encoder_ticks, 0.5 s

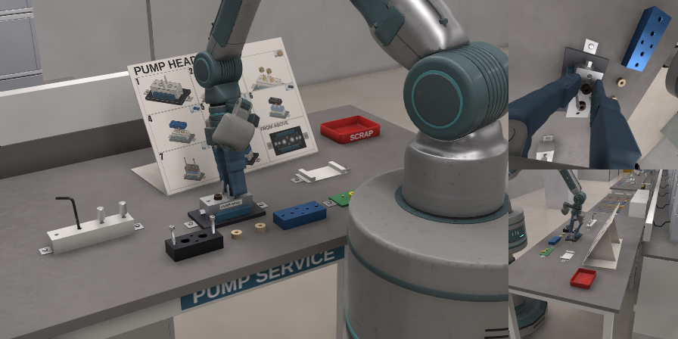R joints -26 47 103 6 44 -80, 458 229 58, -26 -5 -96, -94 -20 27, 21. Torso joints 253. Base. Camera -852 577 675, 88 -26 -39, -29 -95 -3
1751,2585,3221,2112,2554,1134,21,253,0,0,2048

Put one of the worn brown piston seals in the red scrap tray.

1751,2598,3214,2111,2547,1135,12,252,0,0,2048
